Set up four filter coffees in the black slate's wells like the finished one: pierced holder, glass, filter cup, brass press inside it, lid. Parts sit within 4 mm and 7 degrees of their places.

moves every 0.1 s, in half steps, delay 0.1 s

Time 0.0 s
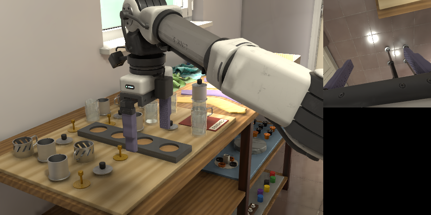C519 R489574415499600500552501586110e543538346

hold
B503498500
B510494499
B520489499
B531483498
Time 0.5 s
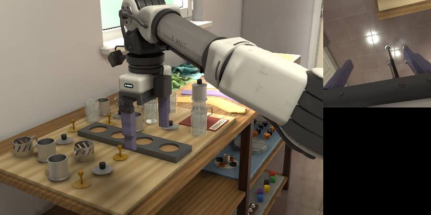C519 R488574418499600500552500585110e543538348

B540477497
B547472497
B553469496
B558467496
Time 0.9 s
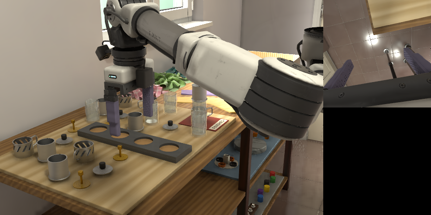C519 R479574436499600500553501585110e534538364

B560466496
B560466496
B559466496
B556468496
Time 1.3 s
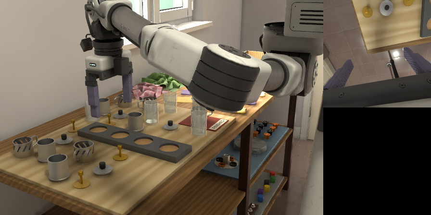C519 R465574463499600500554501584110e520538390

B551471497
B544475497
B535479498
B526485498
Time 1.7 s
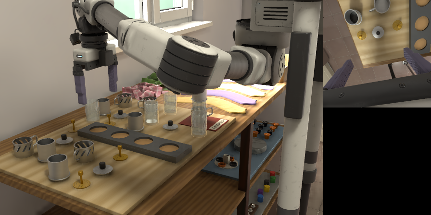C519 R454574486499600500554501584110e508538413

B516491499
hold
hold
hold
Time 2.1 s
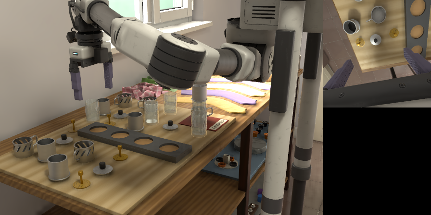C519 R451574492499600500555501584110e503538421

hold
hold
hold
hold
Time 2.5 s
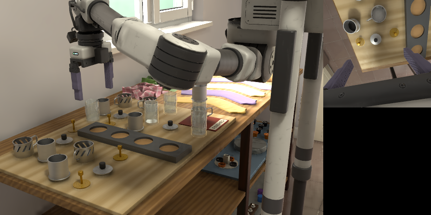C519 R451574492499600500555501584110e504538420

R486508507500500500467e497482507
R466520515500498500500e488472516
R439534526500486500500e463484536
R414548537500474500500e444504549
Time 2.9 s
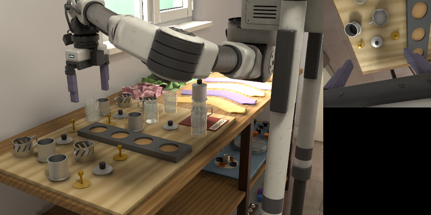C519 R447577493500600500553501585110e503535422

R394558545500460500500
R386562550499450502500
R382566553501442503500
R382566553501440503500
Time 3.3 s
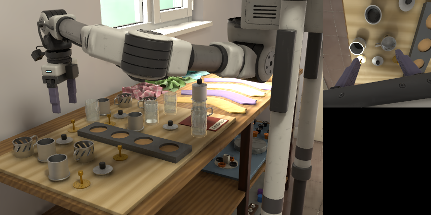C519 R425589502500600499526501597077e489537434

R380566552501440503500
R382564553499442502500
R388562549499448502500
R399556545501458503500
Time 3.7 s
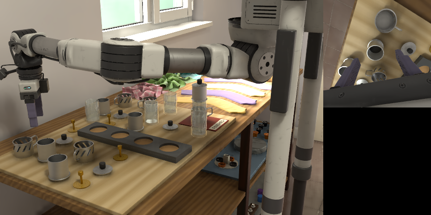C519 R401602513500600499485501599077e475544455

R425542533501472503500
R452528522499484502500
R475512510
hold
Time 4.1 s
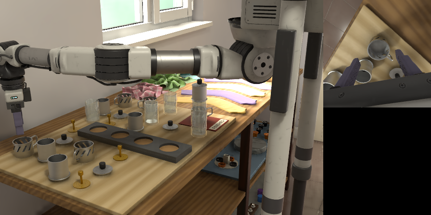C519 R388610518500600499468501595077e468550475

hold
hold
R502514501502500501500
R505532503
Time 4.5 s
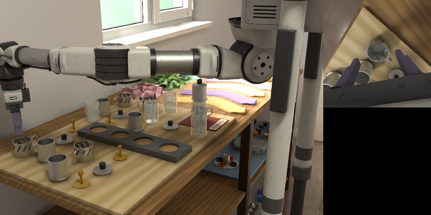C519 R387610519500600499468501595077e467550476

R506554501
R504564502
R501560503
R499542502500500500477
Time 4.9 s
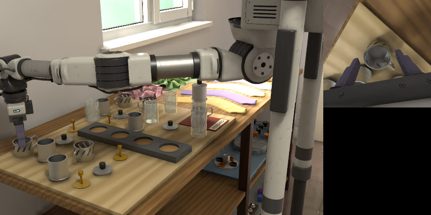C519 R388622519500600500468500595077e468555475

R500522500
R501508498
R500502500
R500502500
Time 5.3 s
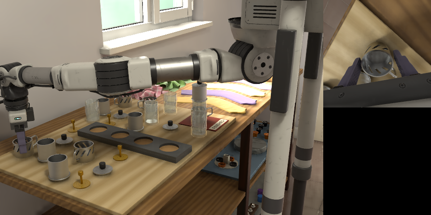C519 R388626519499600500468500595062e468558475

hold
hold
R500502500500500500494
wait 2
R502482501
R508462506
R530442521
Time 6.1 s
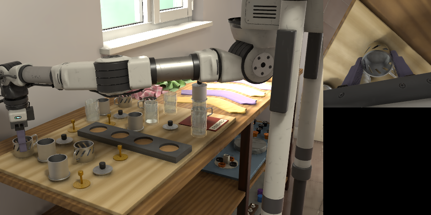C519 R388624519499600500468500595058e468558475

R558440541
R588452562
R609472578
R619488585
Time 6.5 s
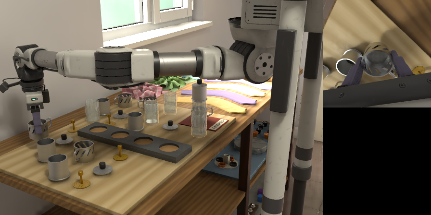C519 R402613529498600500468500595058e469551469

R619496585
R612500582
R602502575
R577502557499500497500
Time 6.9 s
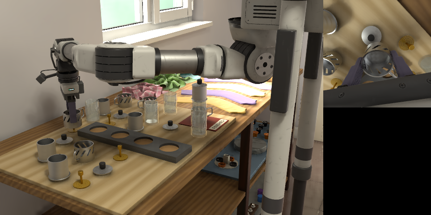C519 R424612546498600500468500595058e470548467

R551500537e497508512
R525500516e498510504
Re500506500
hold
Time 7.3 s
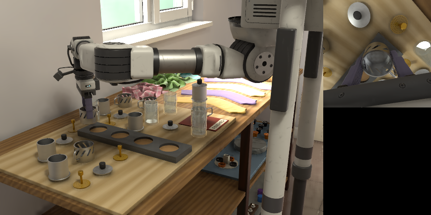C519 R434612553499600500467500595058e469549469

hold
hold
hold
R517508506
R533518509501502498500
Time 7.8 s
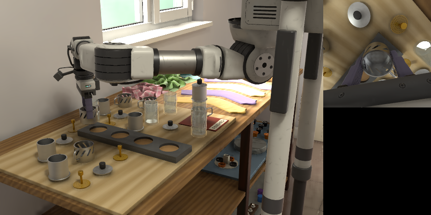C519 R434612553499600500467500595058e469549469

R538530509
R526538506502502501500
R514536502
R504528500500500500512
